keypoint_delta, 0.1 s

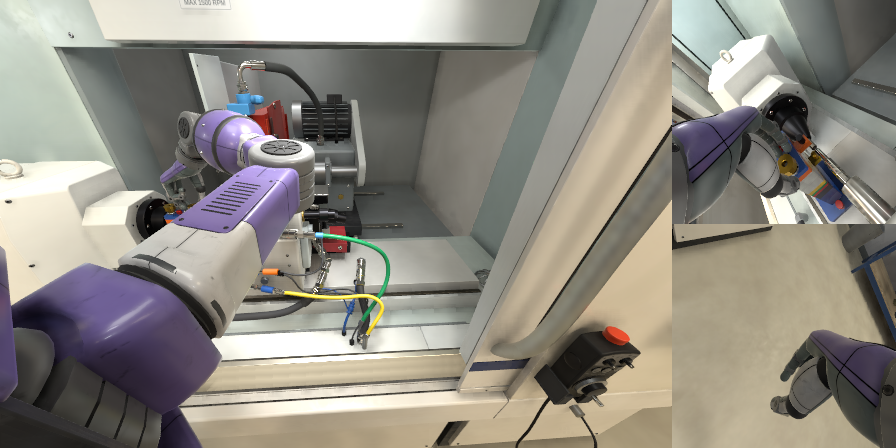R 331 818 -269, -32 88 -36, 90 40 16, 13, tips 14 27 125, 15 67 125, 6 44 74, -10 40 66. L -394 277 555, 0 100 0, 99 0 -17, 35, tips 16 -22 125, 24 -71 126, 6 -72 125, -10 -40 66. Base. Head 37 31. Camera 1458, 0 52 85, 100 0 0

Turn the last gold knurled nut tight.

R500500500t500501500i500500500m500500500r500500500 L499500499497500514504500487t500500500i500500500r500500500 B500500500
